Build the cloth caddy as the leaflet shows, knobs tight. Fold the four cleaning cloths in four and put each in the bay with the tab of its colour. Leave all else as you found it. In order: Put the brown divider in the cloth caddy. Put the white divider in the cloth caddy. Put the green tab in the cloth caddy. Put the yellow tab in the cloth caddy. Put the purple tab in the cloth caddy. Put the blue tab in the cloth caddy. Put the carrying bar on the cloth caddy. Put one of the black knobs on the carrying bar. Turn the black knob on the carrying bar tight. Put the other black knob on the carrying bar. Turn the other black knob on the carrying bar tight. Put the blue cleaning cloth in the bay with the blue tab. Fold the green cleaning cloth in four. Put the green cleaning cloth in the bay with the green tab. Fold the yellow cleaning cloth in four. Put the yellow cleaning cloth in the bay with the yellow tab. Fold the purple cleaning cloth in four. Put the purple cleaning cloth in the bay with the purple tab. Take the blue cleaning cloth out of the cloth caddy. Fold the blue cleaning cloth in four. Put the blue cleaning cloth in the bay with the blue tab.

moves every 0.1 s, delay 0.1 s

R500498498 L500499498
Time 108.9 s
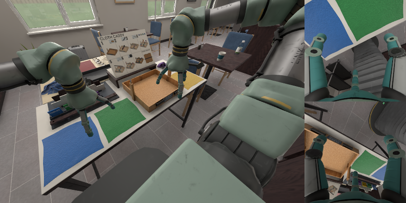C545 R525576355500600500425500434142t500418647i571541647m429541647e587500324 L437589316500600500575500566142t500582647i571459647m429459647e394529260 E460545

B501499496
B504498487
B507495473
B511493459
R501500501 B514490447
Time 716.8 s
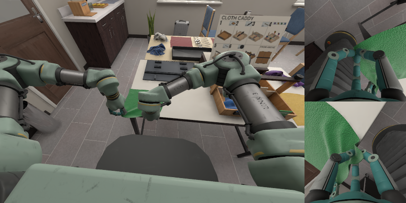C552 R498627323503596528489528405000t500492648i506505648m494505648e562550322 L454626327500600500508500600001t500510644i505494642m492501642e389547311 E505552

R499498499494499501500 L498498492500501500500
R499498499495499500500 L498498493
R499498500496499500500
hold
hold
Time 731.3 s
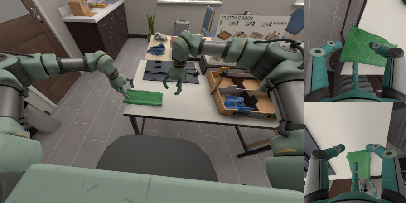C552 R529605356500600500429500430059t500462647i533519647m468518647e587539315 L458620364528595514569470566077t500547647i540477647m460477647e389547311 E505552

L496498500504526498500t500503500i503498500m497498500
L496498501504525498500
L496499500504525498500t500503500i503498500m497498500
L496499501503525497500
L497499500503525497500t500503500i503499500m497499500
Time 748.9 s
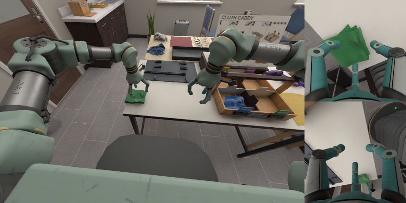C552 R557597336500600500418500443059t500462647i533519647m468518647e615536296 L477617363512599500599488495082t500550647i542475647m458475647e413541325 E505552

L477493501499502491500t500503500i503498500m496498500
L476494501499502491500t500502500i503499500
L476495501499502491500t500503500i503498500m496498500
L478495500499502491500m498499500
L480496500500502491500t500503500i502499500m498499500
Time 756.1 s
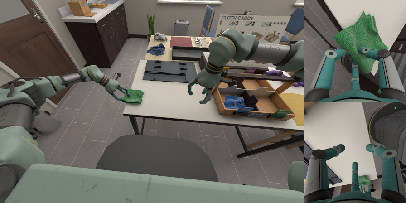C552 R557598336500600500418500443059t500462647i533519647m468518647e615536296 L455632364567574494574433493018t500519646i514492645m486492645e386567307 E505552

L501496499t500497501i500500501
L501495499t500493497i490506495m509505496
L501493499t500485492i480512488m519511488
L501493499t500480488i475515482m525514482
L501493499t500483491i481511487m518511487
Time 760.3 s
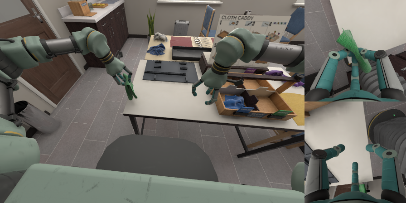C552 R562596334500600500423500436059t500462647i533519647m468518647e619535292 L463598362534594509589465529001t500513644i505497642m495496642e389537311 E505552

R505498497 L506490497498477502500
R504498496500497500500 L506490497498477502500
R504498496500497500500 L506490496498477503500
R504498496 L506489496498478503500
R505498497500498500500 L506490496498478503500
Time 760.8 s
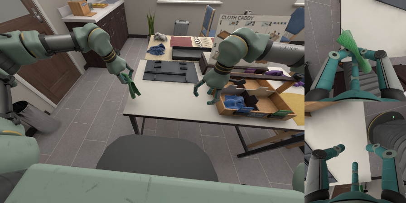C552 R564596333500600500425500434059t500462647i533519647m468518647e620534290 L464595362528595515579468553001t500513644i505497642m494496642e391534311 E505552

R505498497500498500500 L506489497499478502500
R505498497500497500500 L506490497499477502500
R504498497500497500500 L506490496498477502500
R504498497500497500500 L506490497498477502500
R504498497 L506489496498478502500
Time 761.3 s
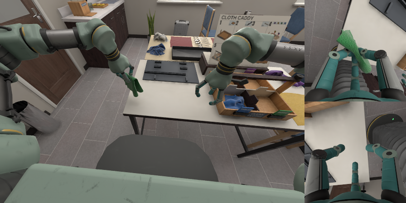C552 R566596332500600500427500431059t500462647i533519647m468518647e621534289 L466592361520596520561472574001t500513644i505497642m494496642e394531313 E505552

R504498497500498500500 L505489497498478502500
R504497496500497500500 L506490497498478502500
R504497496 L505490497498478503500
R504497497500497500500 L506490497498477503500
R504498497 L506490497498477503500
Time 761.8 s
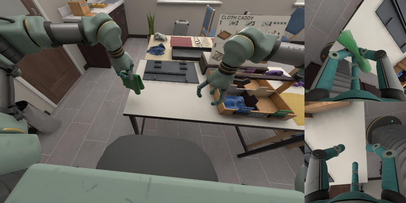C552 R567595331500600500430500429059t500462647i533519647m468518647e622534288 L468588360512597521538476589001t500513644i505497642m494496642e399527315 E505552

R504498497500497500500 L506490497498477502500
R504498497 L505491497499478502500
R504498497501497500500 L505492497499478501500
R504498497 L505493497500478501500
R504498497500497500500 L505494497500477501500
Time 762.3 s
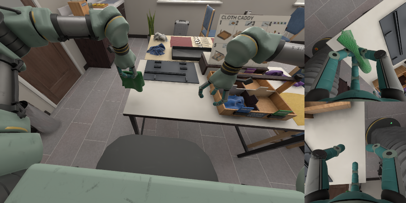C552 R569595331500600500432500427059t500462647i533519647m468518647e624534286 L470585359502598521511479597001t500513644i505497642m494496642e405523317 E505552

R504498497 L505495497501477501500
R504498497500497500500 L505496497501477500500
R504497497 L505496497501478500500
R504497496500497500500 L505496497500478500500
R504497496 L505496497500478501500
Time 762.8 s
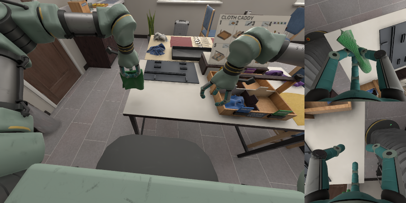C552 R571595330500600500435500424059t500462647i533519647m468518647e625534284 L472584359495598521479478595001t500513644i505497642m494496642e411521319 E505552

R504498496500498500500 L505496497500477501500
R504498497500498500500 L505496497501477501500
R503498497500498500500 L504496497501477500500
R503498498500497500500 L504496497501478500500
R503498497 L504496497501478500500
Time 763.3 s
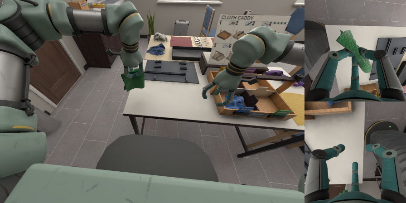C552 R573594329500600500437500422059t500462647i533519647m468518647e626534283 L474583358488597519452478585001t500512644i505497642m494496642e416520321 E505552

R503498497 L504496498501478500500
R502498497500498500500 L505496498501477500500
R502498498 L505496498500477500500
R502498498500498500500 L505496497500477501500
R502498498 L504496497500478501500
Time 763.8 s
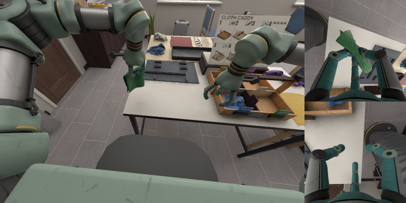C552 R574594328500600500439500421059t500462647i533519647m468518647e627533282 L476582358484597516432477569001t500512644i505497642m494496642e420519322 E505552

L504496497501478501500
R501498498500499500500 L504496497501478500500
R501498498 L504496498501477500500
R501498498500498500500 L504496498501477500500
R501498498 L504496498500477500500
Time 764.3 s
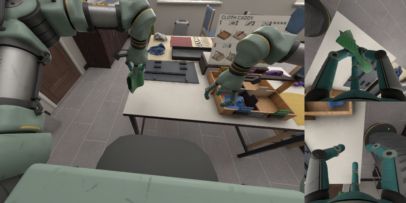C552 R575594328500600500440500420059t500462647i533519647m468518647e627533281 L478580357479597510413476544001t500512644i505497642m494496642e426519323 E505552

L504496497500478500500
R500498498 L504497497500479500500
R500498498 L503497497501480500500
L502497498501484500500m517510488
R500498498501499499500 L501497499501487500500
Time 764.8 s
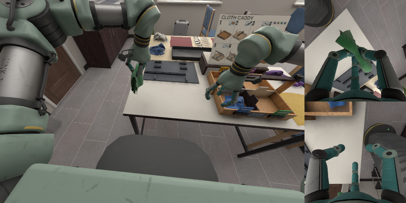C552 R575594328500600500441499419059t500462647i533519647m468518647e627533280 L479580356476597504405476521001t500512644i505497642m494496642e429519324 E505552

hold
Lt500484491i483510487
R499499499500500500500
hold
hold
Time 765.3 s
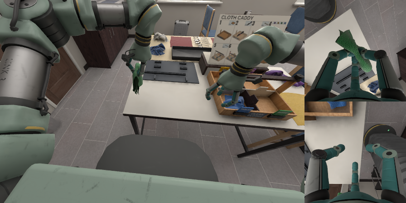C552 R575594328500600500442500419059t500462647i533519647m468518647e628533280 L480579356476597502403476509001t500512644i505497642m494496642e430519324 E505552

hold
hold
hold
R498498499 L498499498
R497498499
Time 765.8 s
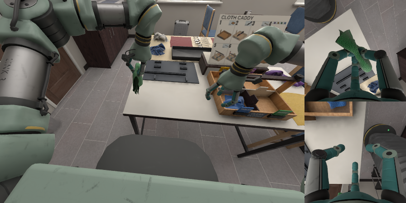C552 R575594328500600500442500419059t500462647i533519647m468518647e628533280 L480579356476597502403476509001t500512644i505497642m494496642e430519324 E505552

hold
R497498499
hold
hold
hold
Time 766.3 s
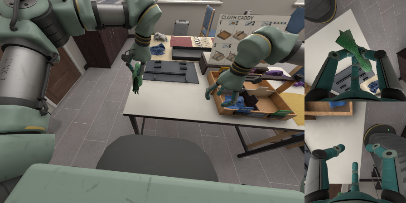C552 R575594328500600500442500419059t500462647i533519647m468518647e627533280 L480579356476597503403476510001t500512644i505497642m494496642e430519324 E505552

E495500
E478501
E450502
E417503
E385504
E360505
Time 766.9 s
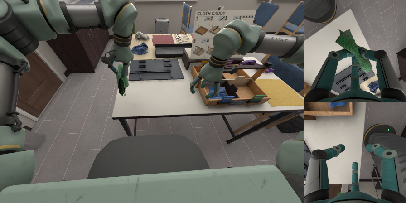C553 R564598341500600500454500411059t500462647i533519647m468518647e623537302 L466583354476597499403476495001t500512644i505497642m494496642e421523316 E489553

E342505
E334506
E335506
E346506
L500499498 E366505
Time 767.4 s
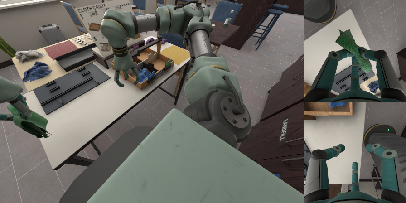C555 R468592349500600500530500405059t500462647i533519647m468518647e537532363 L389578290484597482434476428001t500512644i505497642m494496642e384518231 E447554

E394504
E428502
hold
hold
hold
